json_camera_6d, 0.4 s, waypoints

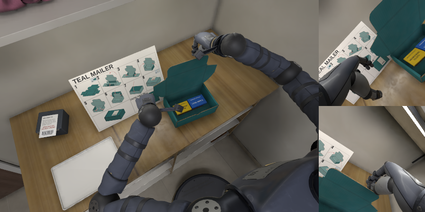R 153 -220 757, -10 27 96, -38 -90 21, 0, tips 15 42 124, 24 50 126, 6 51 125, -10 40 66, -21 39 59. L -38 17 791, -1 42 91, 20 89 -41, 73, tips 15 -2 125, 24 -90 125, 6 -90 125, -10 -40 66, -21 -39 59. Base. Camera 870, -1 -50 -86
{"right": {"position": [0.153, -0.220, 0.757], "rotation": [-0.921, 0.342, -0.188, -0.378, -0.901, 0.214], "gripper": 0.000, "thumb": [0.015, 0.042, 0.124], "index": [0.024, 0.050, 0.126], "middle": [0.006, 0.051, 0.125], "ring": [-0.010, 0.040, 0.066], "little": [-0.021, 0.039, 0.059]}, "left": {"position": [-0.038, 0.017, 0.791], "rotation": [0.981, -0.171, 0.095, 0.195, 0.890, -0.412], "gripper": 0.073, "thumb": [0.015, -0.002, 0.125], "index": [0.024, -0.090, 0.125], "middle": [0.006, -0.090, 0.125], "ring": [-0.010, -0.040, 0.066], "little": [-0.021, -0.039, 0.059]}, "base": [0.000, 0.000, 0.000]}

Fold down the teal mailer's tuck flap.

{"right": {"position": [0.152, -0.222, 0.760], "rotation": [-0.920, 0.343, -0.190, -0.380, -0.900, 0.214], "gripper": 0.000, "thumb": [0.016, 0.048, 0.121], "index": [0.023, 0.047, 0.124], "middle": [0.006, 0.049, 0.124], "ring": [-0.010, 0.040, 0.062], "little": [-0.020, 0.039, 0.055]}, "left": {"position": [-0.038, 0.017, 0.792], "rotation": [0.981, -0.172, 0.095, 0.196, 0.889, -0.413], "gripper": 0.073, "thumb": [0.015, -0.002, 0.125], "index": [0.024, -0.090, 0.125], "middle": [0.006, -0.090, 0.125], "ring": [-0.010, -0.040, 0.066], "little": [-0.021, -0.039, 0.058]}, "base": [0.000, 0.000, 0.000]}
